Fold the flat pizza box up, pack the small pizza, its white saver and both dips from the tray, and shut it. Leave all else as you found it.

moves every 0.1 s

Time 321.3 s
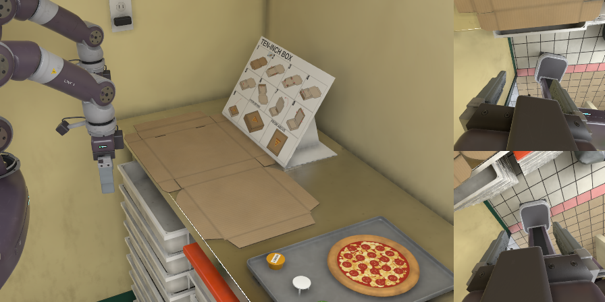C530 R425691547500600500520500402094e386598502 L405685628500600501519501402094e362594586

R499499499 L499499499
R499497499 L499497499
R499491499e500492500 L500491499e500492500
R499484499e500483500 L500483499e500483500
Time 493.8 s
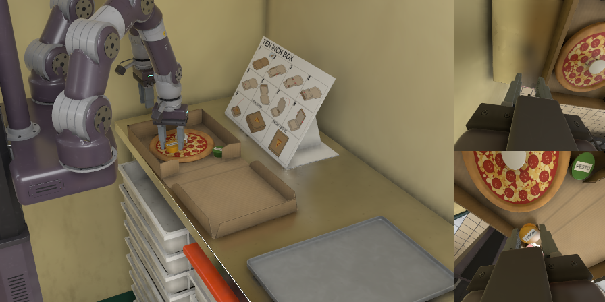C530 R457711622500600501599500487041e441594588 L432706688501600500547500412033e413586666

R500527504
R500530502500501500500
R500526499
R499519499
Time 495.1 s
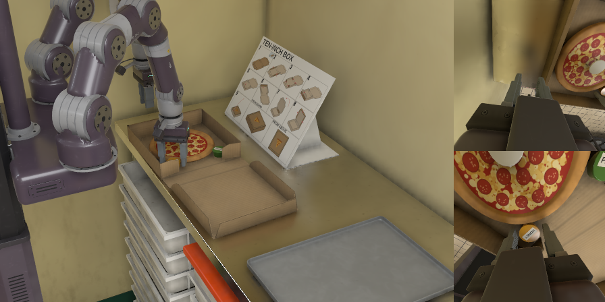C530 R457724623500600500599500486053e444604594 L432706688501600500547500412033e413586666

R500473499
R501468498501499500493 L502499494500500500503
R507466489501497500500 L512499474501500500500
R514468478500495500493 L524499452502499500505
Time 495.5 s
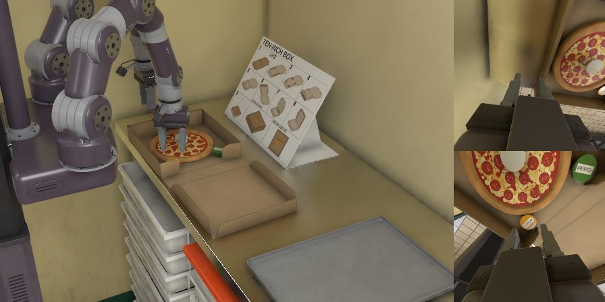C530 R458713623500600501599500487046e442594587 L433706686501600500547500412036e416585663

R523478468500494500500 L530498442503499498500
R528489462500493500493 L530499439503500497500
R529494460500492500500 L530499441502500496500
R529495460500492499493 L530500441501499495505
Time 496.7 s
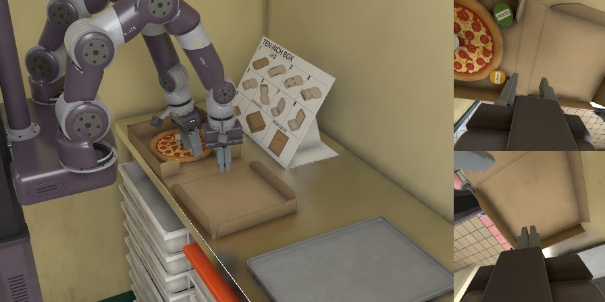C530 R497700572503600505597496523005e459585555 L476706606521598503549492413047e432589611

R530495460499493497500 L530500440496500495500
R530495460499493498500 L530500440496500494500
R529496461498492498500 L530500440496501495500
R528496461498492498500 L530499440496501495500
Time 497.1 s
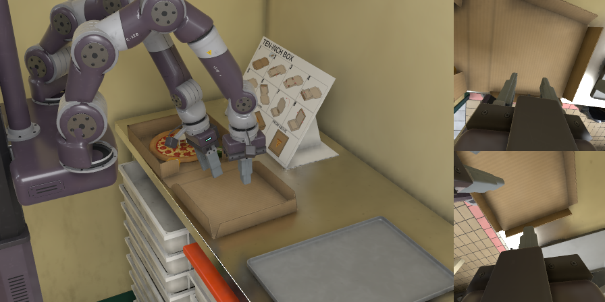C530 R510698555505600506594493534000e465586545 L490706579528596499548485414050e435597597

R529495460498492498500 L530499440496500495500
R529495460499493498500 L529502442496500496500
R530495461499493498500 L526512448496501496500
R527495463498494498500 L522521456496501496500
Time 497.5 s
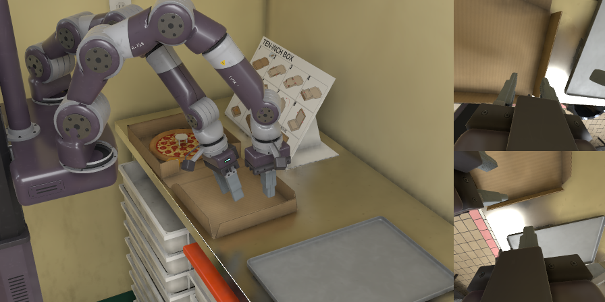C530 R524696537507600506589492545000e471590536 L503709554533594495547479414050e439611585

R516496477 L512515474
R505498493 L503504493
hold
hold
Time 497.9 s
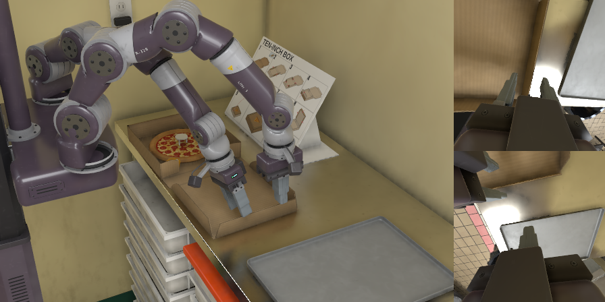C530 R528696532507600505588491547000e472591533 L506713548534594493547476415050e440618582

hold
hold
L499511498500501499500
L497522498
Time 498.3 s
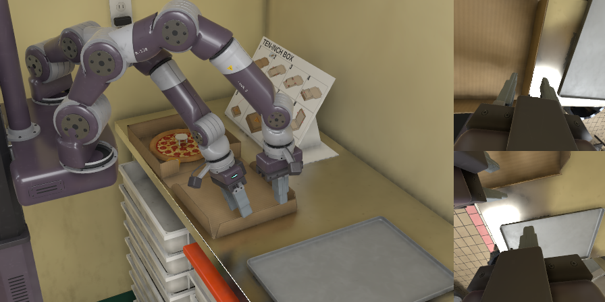C530 R528696531508600504588491547000e472592533 L507713547535593492546476415050e440619582

L496524500500501500500
L498519501500501500460
L498511501500500500460
L498503501500500500462
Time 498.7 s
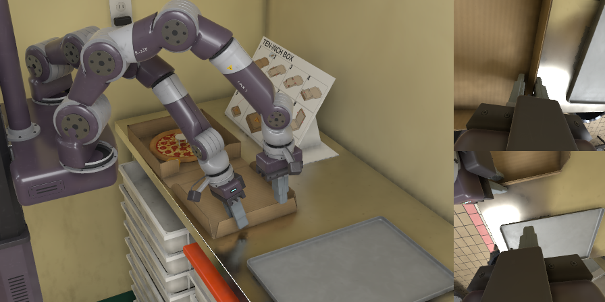C530 R528696532508600504588491547000e472592533 L506723547535593492545476414010e441626581

hold
L499499501
hold
L499497501
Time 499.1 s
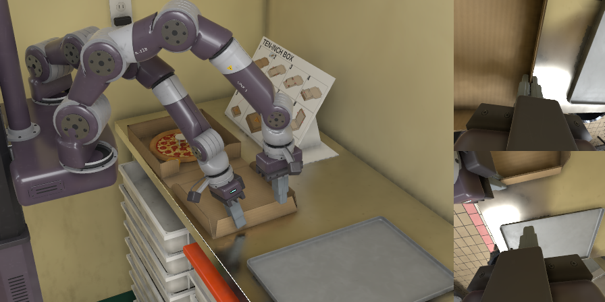C530 R528696531508600504588491547000e472592533 L506724547534594492545476414006e442626581

L499489501499500499500
R498498504501500500500 L498477501498500499500
R493492520504499500500 L497462504498500498500
R488486536508498501500 L496450507497500498500
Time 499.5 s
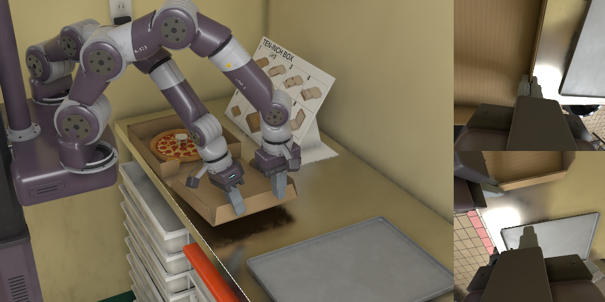C530 R527694537507599509587490547000e471590535 L506711548536593489545473415006e440617583

R486483544511498501500 L493442513496500498500
R487483546513498502500 L491438518496500498500
R488483546515498502500 L488439523495500497500
R487483547515498502500 L486441527494500496500
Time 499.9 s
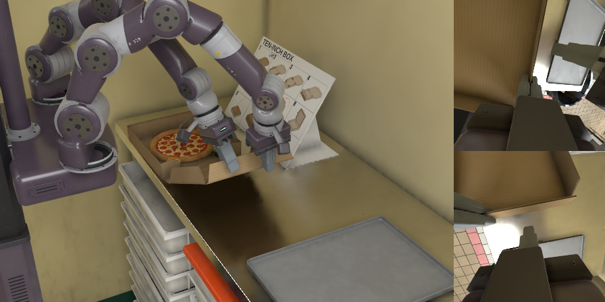C530 R521687557504596528586483547000e467586539 L501685557540590482543464418006e431595592

R487483546515497502500 L484445532493500496500
R487482546515497502500 L482447537493500496500
R486482546515498502500e498500504 L480453539493500497500e468464533
R487482546515498502500e495499508 L481462537494500497500
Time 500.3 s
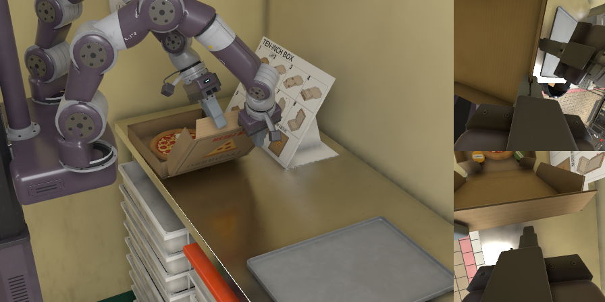C530 R516680577500588547585476546000e464584543 L493664572546584472541452422006e416577607

R487482545513498501500e494499509 L483470533495500497500e481490516
R487483543511498501500 L485478529496500498500e477487519
R487483536507499501500 L488483523497500498500e482489514
R487485528 L491489516498500499529
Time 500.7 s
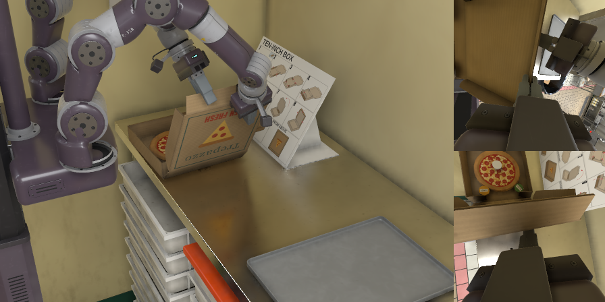C530 R511674593497582557585472545000e460583547 L488656583548581467539446425006e405570616

R490489518 L493490511
R494493510 L493487510
R495494507500500500500 L491478517
R495493508 L487471526500500500495
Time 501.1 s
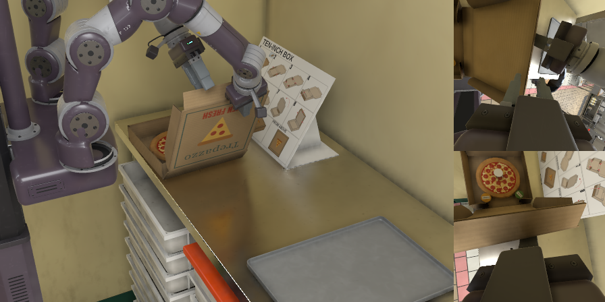C530 R508670599497582557585472544000e457581549 L484648590549581466539445426033e399567619

R493492511499500500500 L483475531502497497500
R491492514498500500500 L480485535504495494490
R489490518498500501500 L475492545506495493500
R487488524497501501500 L471497555507495495490
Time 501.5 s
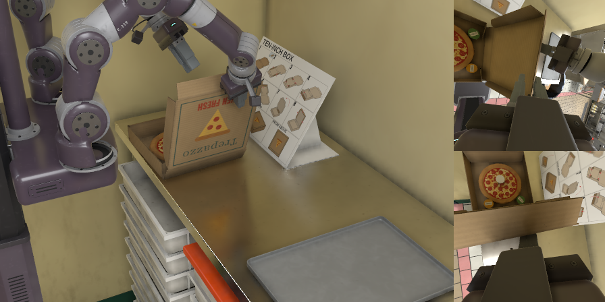C530 R505667604497583555585473545000e454579552 L476642605557578473539446425020e383564623

R483487532496501500500e494498506 L469504559507496497500e470497500
R479487538496501500500e486496515 L468510560507497499490
R476489544495501500500e487496519 L468516560506499503500
R474494548495501501500e492500523 L469523558504501506500e507501499
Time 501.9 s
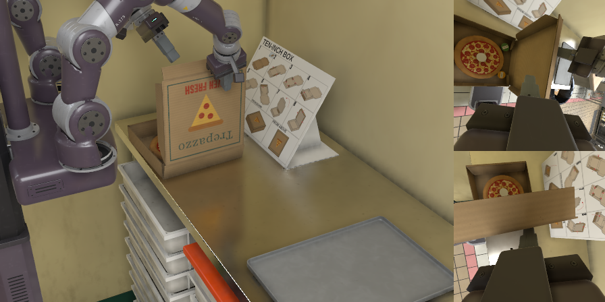C530 R496662621498587549586477545000e449577559 L462645630559579482540452422000e373565622

R475499551496501501500 L470528557503502508500e521499508
R475504551497501501500 L471533556503503511500e528500519
R476510548498500501500 L472537553503503512500e531504530
R477515543498500500500 L473540550502504513500e532507537
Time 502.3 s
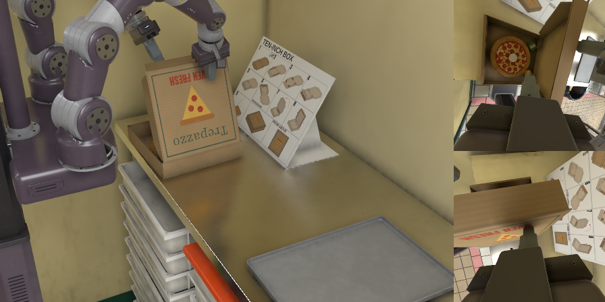C530 R484665645497590543587481546000e447580571 L449661658545587481542461418000e384565630

R479518539e499509515 L474542547502504514500e532511544
R481521535499500500500 L475544544502504515500
R484522530 L477546541502504515500
R486523525499500500500 L478547538502503514500
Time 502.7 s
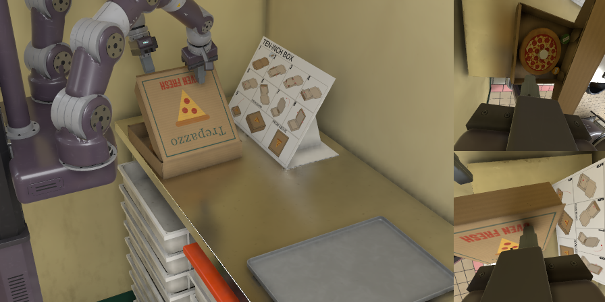C530 R476675661498591540587482546000e446587584 L438681677524595479544470415000e397572650

R488522520 L480546533503502513500
R490522517500500500500 L483543527503502513500
R491523515499500500500 L490526515502502508500
R492524514
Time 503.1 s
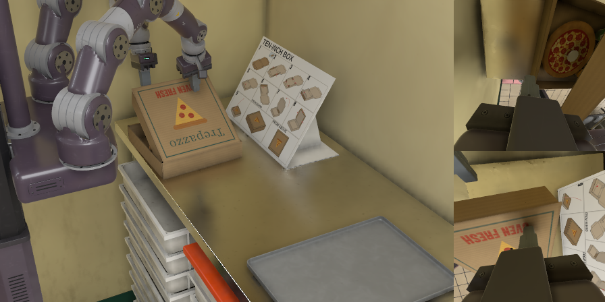C530 R472685669498592538587483546000e446595592 L433695687510598480545478413000e405583665

R493522510500501500500
R494518507500501500500 L499499498
R496514504
R498509503
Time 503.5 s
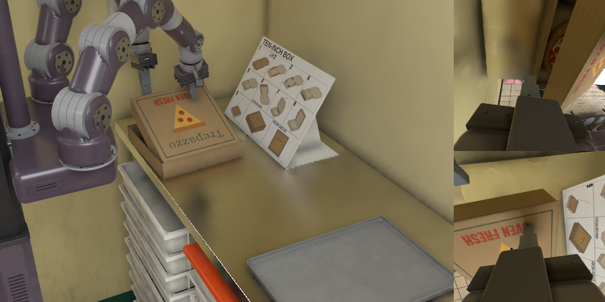C530 R470693673498592538588483545000e446602597 L433695687510598481545479413000e405583665

R499504501499500500500
hold
hold
hold
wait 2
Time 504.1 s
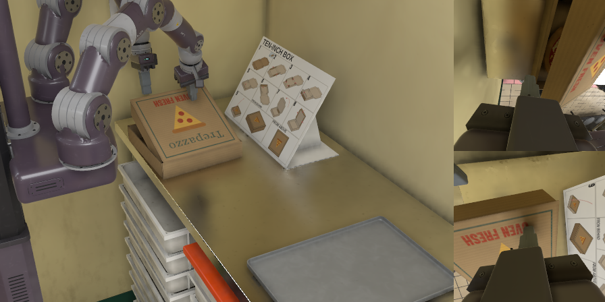C530 R470694673498593537588484545000e446603598 L433696687510598481545479413000e405583665

R500499497 L500499498
L500499497
hold
R499499498
hold
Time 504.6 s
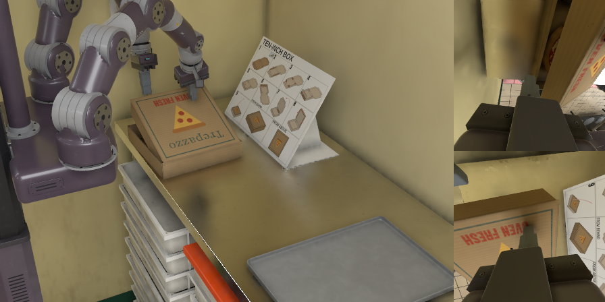C530 R470694673498593537588483545000e446603598 L433696687510598481545479413000e405583664

L500499497499500500500
R498501501 L505498488493499497500
R496503504 L510500479488499494500
R496507505 L510509478488500493500
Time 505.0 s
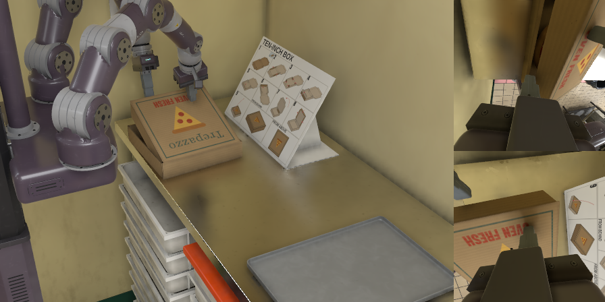C530 R469695674498593537588484545000e446604599 L436696681515594470544467417000e406584666

R497510504 L508518482491500494500
R498512503 L506522487495500497500
R498513502 L503521491
R498515502 L501520494
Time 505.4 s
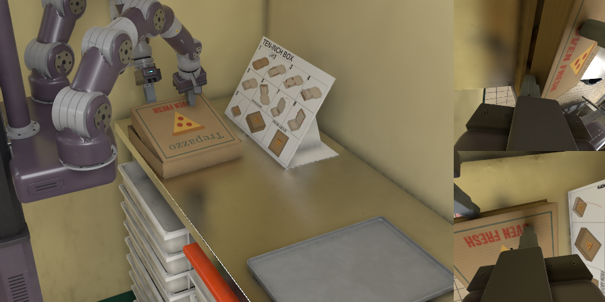C530 R468701676498593537588484545000e446608601 L438706677518591464543459419000e409592671

R498516502 L500518497
R498514501 L499512499
R498512501 L498506501501500500500
R499511500 L495497507504500501500
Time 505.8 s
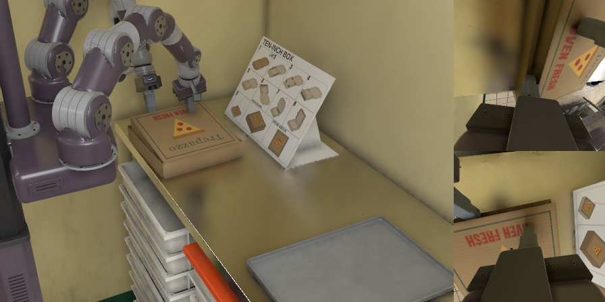C530 R467707677498593537588484545000e446613603 L438711677518592465543460419000e411596673

R499509500 L492487513507500503500
R499508499 L491470515511500506500
R499508499 L492459514514500507500
R499508499 L495471508510500505500
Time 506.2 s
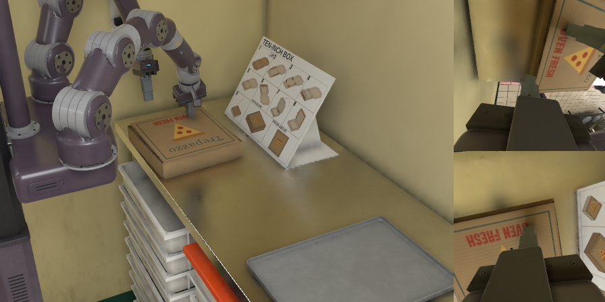C530 R467712677498593537588484545000e447616604 L434698684511598481546478414000e407585666

R499508499 L498490502
R499505499
hold
hold
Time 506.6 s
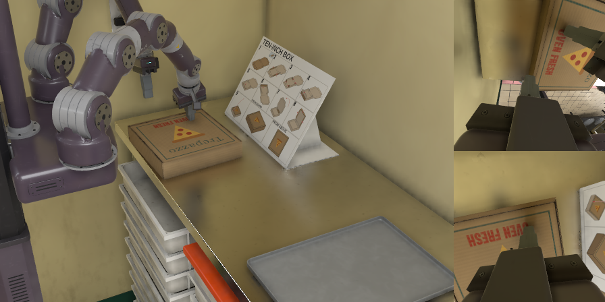C530 R467714677498593537588484545000e447617605 L434698684510598482546479414000e406584664

hold
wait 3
R500497499
R500494499
R500491499
